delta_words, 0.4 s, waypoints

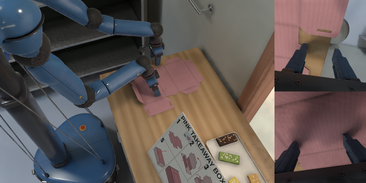R 54 1161 822, 25 96 9, -34 0 94, 94. L 68 1162 1012, 2 100 1, -34 0 94, 55. Base. Camera 1178, -3 83 56, 100 3 0

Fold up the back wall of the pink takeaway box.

R left 1 down 6 tipaway 0 L right 2 down 1 ccw 1 B500500500
